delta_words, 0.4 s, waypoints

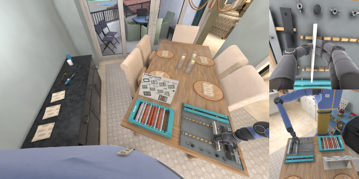R 740 921 181, -3 100 2, -93 -4 36, 1, tips 0 -12 176, 15 12 178, -15 11 178. Base. Camera 976, -1 76 65, 100 1 0

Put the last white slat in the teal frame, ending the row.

R right 1 up 27 tipaway 0 close 1t500521490i500484493m500484493 B500500500
